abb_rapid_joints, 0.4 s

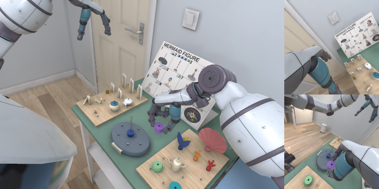R joints 118 28 -71 103 113 -78 -25, 605 88 145, -20 -4 -98, -21 98 1, 15, tips 21 33 153, 23 83 154, 9 54 79. L joints 90 78 -13 104 80 -98 17, 636 562 330, 0 0 -100, -100 0 0, 119, tips 21 14 152, 30 -130 154, 6 -130 154. Torso joints 282. Camera 239 -167 609, 57 56 -60, 74 -67 8
T_ROB_R: MoveAbsJ [117.9,28.2,-71.2,102.7,112.7,-77.6,-24.8], vmax, fine, tool0;
T_ROB_R: g_MoveTo 15.0;
T_ROB_R: Set_thumb [21.5,33.4,152.8];
T_ROB_R: Set_index [22.8,83.3,154.2];
T_ROB_R: Set_middle [9.1,54.3,79.4];
T_ROB_L: MoveAbsJ [90.1,77.7,-12.6,104.5,79.7,-97.5,16.9], vmax, fine, tool0;
T_ROB_L: g_MoveTo 119.0;
T_ROB_L: Set_thumb [21.5,13.7,151.9];
T_ROB_L: Set_index [29.9,-129.7,153.6];
T_ROB_L: Set_middle [5.8,-130.2,154.5];
Set_torso [281.7];

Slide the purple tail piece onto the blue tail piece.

T_ROB_R: MoveAbsJ [121.3,21.3,-70.9,102.6,111.8,-75.9,-16.8], vmax, fine, tool0;
T_ROB_R: g_MoveTo 0.7;
T_ROB_R: Set_thumb [22.5,41.6,151.2];
T_ROB_R: Set_index [23.8,74.9,152.4];
T_ROB_R: Set_middle [9.1,56.3,78.4];
T_ROB_L: MoveAbsJ [89.8,77.7,-12.6,104.5,79.7,-97.3,17.0], vmax, fine, tool0;
Set_torso [282.6];
